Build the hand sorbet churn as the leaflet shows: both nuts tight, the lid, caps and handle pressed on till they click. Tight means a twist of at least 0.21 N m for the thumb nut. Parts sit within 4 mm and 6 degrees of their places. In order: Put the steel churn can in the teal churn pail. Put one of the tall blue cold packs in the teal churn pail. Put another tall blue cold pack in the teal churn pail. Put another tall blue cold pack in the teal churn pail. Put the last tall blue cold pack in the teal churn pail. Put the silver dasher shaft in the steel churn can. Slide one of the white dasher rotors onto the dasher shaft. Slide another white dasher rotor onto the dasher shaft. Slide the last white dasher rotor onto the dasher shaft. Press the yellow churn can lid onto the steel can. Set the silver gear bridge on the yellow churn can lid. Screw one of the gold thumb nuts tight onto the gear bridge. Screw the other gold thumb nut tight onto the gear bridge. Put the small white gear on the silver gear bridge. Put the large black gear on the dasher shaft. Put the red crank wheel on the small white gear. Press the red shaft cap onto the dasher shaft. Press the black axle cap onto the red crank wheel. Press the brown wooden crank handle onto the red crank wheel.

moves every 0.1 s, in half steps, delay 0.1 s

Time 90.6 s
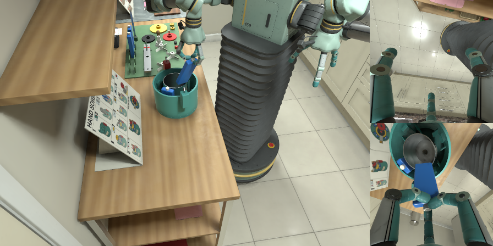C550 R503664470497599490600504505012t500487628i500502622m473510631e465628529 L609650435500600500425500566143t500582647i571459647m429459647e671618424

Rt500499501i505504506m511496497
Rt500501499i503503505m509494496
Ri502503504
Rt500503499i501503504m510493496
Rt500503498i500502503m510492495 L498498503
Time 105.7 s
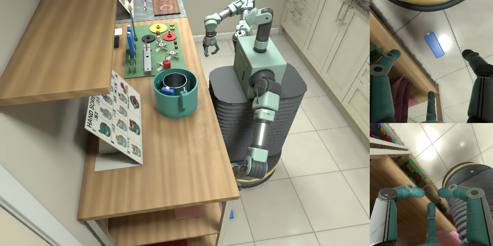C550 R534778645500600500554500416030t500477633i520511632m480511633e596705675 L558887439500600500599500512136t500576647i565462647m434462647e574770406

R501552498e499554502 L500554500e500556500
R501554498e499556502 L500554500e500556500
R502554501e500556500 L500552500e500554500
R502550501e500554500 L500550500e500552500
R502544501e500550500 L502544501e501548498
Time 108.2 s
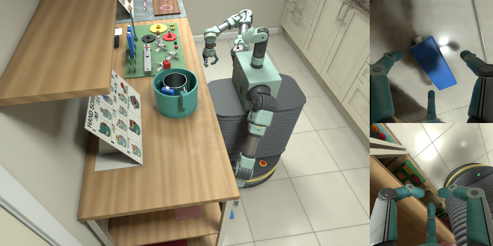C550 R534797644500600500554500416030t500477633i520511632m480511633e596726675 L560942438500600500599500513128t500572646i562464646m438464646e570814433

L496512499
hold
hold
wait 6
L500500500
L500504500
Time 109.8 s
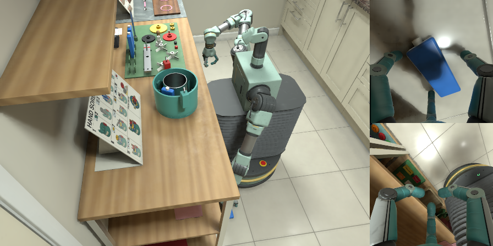C550 R534797644500600500554500416030t500477633i520511632m480511633e596726675 L560946438500600500599500513128t500572646i562464646m438464646e567817439

L500510500e485512536
L500498500500500500500i500500501e500500500
Lm500499501
Li499499501
L500498503500502500500
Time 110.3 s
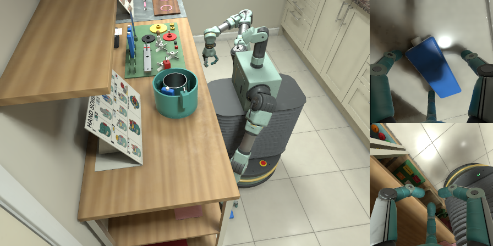C550 R534797644500600500554500416030t500477633i520511632m480511633e596726675 L560946438500600500599500514129t500572646i563464646m437464646e567818441

hold
hold
L502494501t500498500i498501500m502500500
L501490498t500493502i491505502m509504502
L500490497t500477502i471517502m529516502
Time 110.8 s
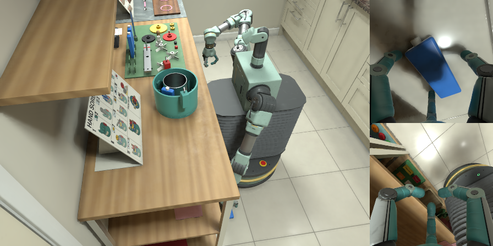C550 R534797644500600500554500416030t500477633i520511632m480511633e596726675 L560946438500600500599500513128t500572646i562464647m437464647e567818441

Lt500463498i454527494m546527494
Lt500505498i504498498m495497498
Lt500513498i516491498m487493498
Lt500518499m489495499
Lm504502499
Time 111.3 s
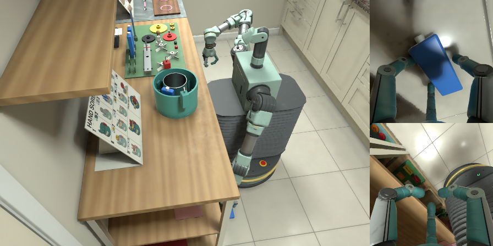C550 R534797644500600500554500416030t500477633i520511632m480511633e596726675 L560945438500600500599500513099t500562647i548472647m453473648e568817438

Li503498500m509505500
Lt500477499i479512498m516510497
Lt500489500i496502500m502501500
Lt500486499i493504500m499500500
Lt500493500i497502500m496498501
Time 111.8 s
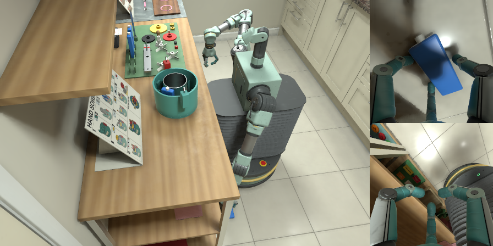C550 R534797644500600500554500416030t500477633i520511632m480511633e596726675 L560945438500600500599500513080t500553647i542476646m464479646e568817438

Li496502500
Lt500502500i496502500
Lt500487498i483510496m519511495
Lt500473493i468519488m534520486
Lt500466490i464521483m538522481
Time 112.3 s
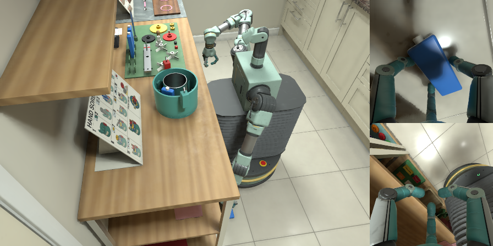C550 R534797644500600500554500416030t500477633i520511632m480511633e596726675 L560945438500600500599500513065t500547647i532480645m470480645e568817438

Lt500473493i483516492m518517491
Lt500480496i505510501m495513500
Lt500487498i521507505m481510505
Lt500490499i521504505m480507505
Lt500493499i517503503m483504503
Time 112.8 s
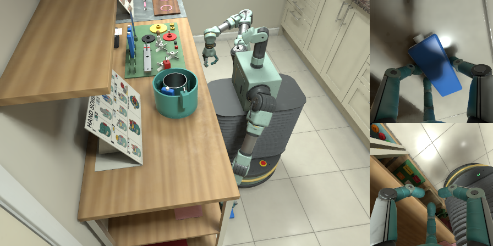C550 R534797644500600500554500416030t500477633i520511632m480511633e596726675 L560945438500600500599500513051t500548646i520481643m483482642e568817438

Lt500494499i510502501m490502501
Lt500495499i506501500m494501500
Lt500496500i505500501m496501501
Li502501500
Lt500491499i496505499m502505499
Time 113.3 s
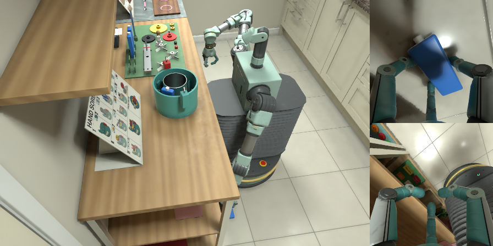C550 R534797644500600500554500416030t500477633i520511632m480511633e596726675 L560945438500600500599500513070t500548646i536480646m467481646e568817438

Lt500488498i491508497m508509497
Lt500487498i491508497
Lt500490499i494507498m506508498
Lt500492499i499504500m502506499
Lt500494500i502503501m499504500
Lt500495499i503502500m498503500
Lt500496500i503502500m498503500
Lt500495500i502502500
Lt500491499i499504499m502505499
Lt500488498i495506498m505508498
Lt500488498i494507498m506508498
Lt500490499i496506499m504507499
Lt500481497i487513496m514514495
Lt500470492i473520489m527521487
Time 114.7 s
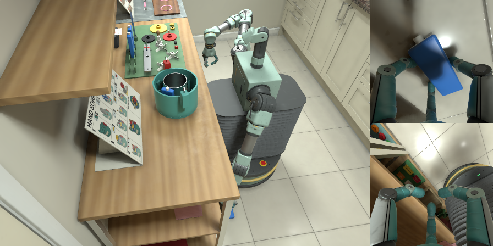C550 R534797644500600500554500416030t500477633i520511632m480511633e596726675 L560945438500600500599500513068t500548646i534480645m468481646e568817438

Lt500464489i469523484m532524482
Lt500468491i480520489m522522486
Lt500474494i498516497m504519495
Lt500480496i513511502m488515501
Lt500486498i517506503m484509503
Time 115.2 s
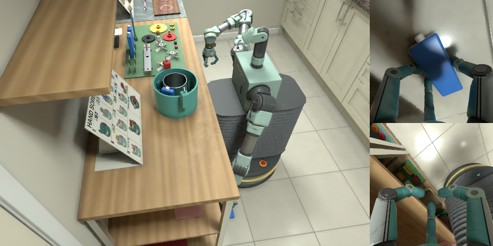C550 R534797644500600500554500416030t500477633i520511632m480511633e596726675 L560945438500600500599500513049t500549646i518483642m484483642e568817438

Lt500489499i518503503m484505503
Lt500491499i514501502m487502502
Lt500487498i507504500m493505500
Lt500480497i493511497m505511497
Lt500472493i480518491m518518491
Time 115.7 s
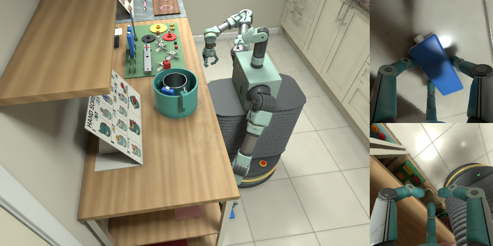C550 R534797644500600500554500416030t500477633i520511632m480511633e596726675 L560945438500600500599500513066t500549646i534481646m470482646e568817438

Lt500466490i474521487m524522487
Lt500467491i479520490m521521489
L503492500t500474494i493516496m510519493
L503480500t500479496i507512501m495515499
L501464498t500484498i514508502m489510501
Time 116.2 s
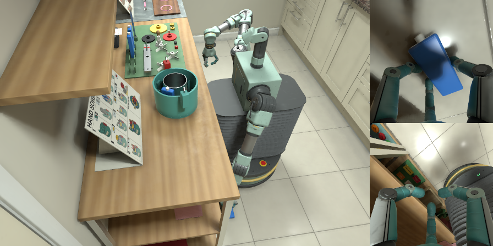C550 R534797644500600500554500416030t500477633i520511632m480511633e596726675 L560945438500600500599500513052t500549646i520483643m481483643e569816436

L497450500t500488499i514504502m488506502
L497434500t500490499i514502502m488503502
L500418500t500489498i507504500m493505500
L498402499t500480496i495510497m504511497
L498394499t500472493i482517492m516518491
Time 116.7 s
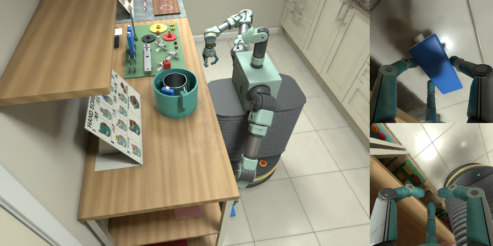C550 R534797644500600500554500416030t500477633i520511632m480511633e596726675 L560932438500600500599500513066t500549646i533481646m470482646e574805419

L497394500t500468492i478520490m521521489
L500402503t500469492i481519491m518520490
L500416503t500474494i490516495m512519493e517446451
L502436501t500478496i502513499m500516497e520460465
L500456500t500483497i510510501m493512500e521476478
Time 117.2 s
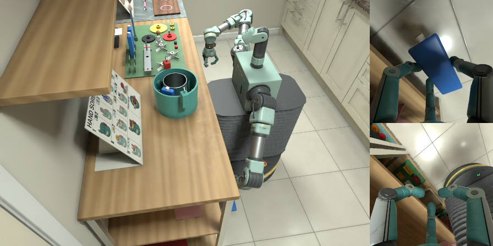C550 R534797644500600500554500416030t500477633i520511632m480511633e596726675 L560911438499600500599501513054t500549646i522483643m478483644e578791406

Lt500486498i511506501m491508500
Lt500487499i512504501m491506501
L503498500i508505501
Lt500478496i497511498m501512498
Lt500470493i484517493m513518493
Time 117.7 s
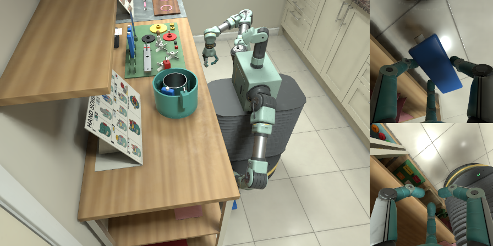C550 R534797644500600500554500416030t500477633i520511632m480511633e596726675 L560908438500600500599500513064t500549646i532482646m471482646e579790405

Lt500469491i483518491m515519491
L500500500t500474494i486517493m512518493
L500514500t500476495i492515495m508517495
L502532501t500478496i496514497m505516496
L502554501t500479496i498513498m503515497
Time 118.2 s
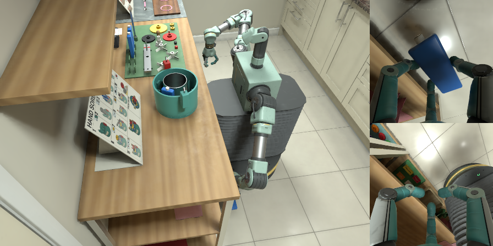C550 R534797644500600500554500416030t500477633i520511632m480511633e596726675 L560908438500600500599500513060t500549646i528483645m473483645e579790405

L502570501t500480496i499513498m502515497
L498584499
L500592500t500479496i498513497
L500594500t500477496i496514497m504515496
L502588501t500476495i495515496m505516495
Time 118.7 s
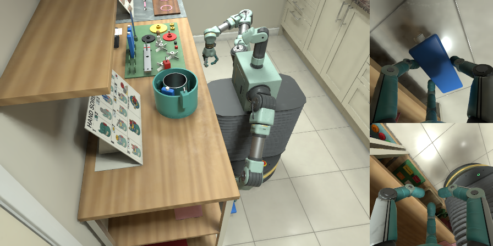C550 R534797644500600500554500416030t500477633i520511632m480511633e596726675 L560926438500600500599500513062t500550646i529483645m472484645e576804418

L502574501
L500558500i496515496
L500540500
L498526499
L500518500
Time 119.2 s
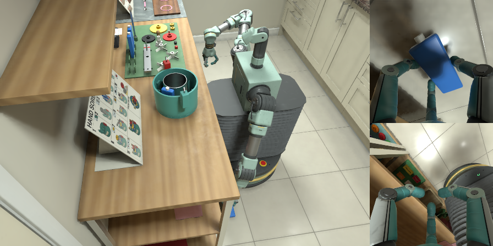C550 R534797644500600500554500416030t500477633i520511632m480511633e596726675 L560940438500600500599500513061t500550646i529484645m472484645e573813430

L498516499
L501516498
L500516500
L500514500501500498500
L499514502t500474494i494515495m505517496
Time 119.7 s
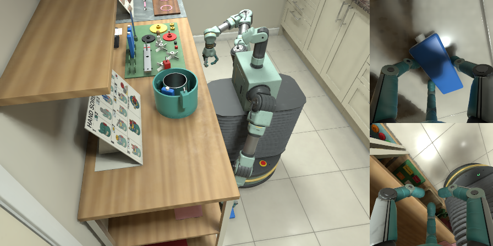C550 R534797644500600500554500416030t500477633i520511632m480511633e596726675 L560945438500600500599500513061t500550646i529484645m473485644e570817438

L497510500500500500500t500472494i493516495
Lt500471494m505517496
Li481509493m520511492
Lt500471495
Li483509493m517511492
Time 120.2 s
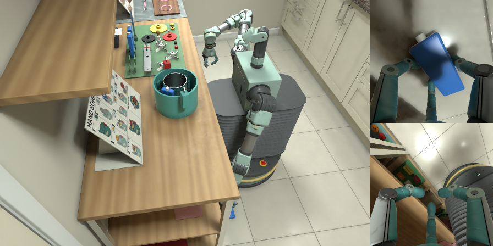C550 R534797645500600500554500416030t500477633i520511632m480511633e596726675 L560946437501600500599499513054t500550645i524484643m479484643e569818440

Lt500477497i496510498m505512496
Lt500483498i506508500m496511499
Lt500482498i506508501
L499502502t500472494i495515495m507517494
Lt500462489i483521488m518523486
Lt500460487i482522486m519524484
Lt500461488i484521488m516523486
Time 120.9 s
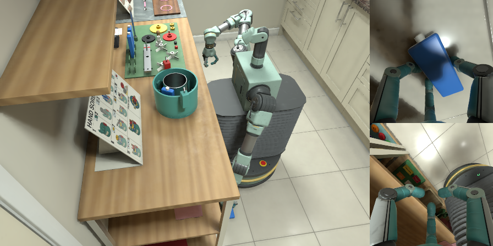C550 R534797645500600500554500416030t500477633i520511632m480511633e596726675 L560946437501600500599499513049t500549646i519484642m484484642e569818440

Lt500464490i488520491m512522489
Lt500465491i492519493m509521491
Lt500466492i494519494m507521492
Lt500467492i496518495m505521493
Lt500468492i497518495m504521493
Li498518495m503521493
Lt500469493i499518496m502521494
L502500501
L504494501
L503486500i500519495m501521494e503488475
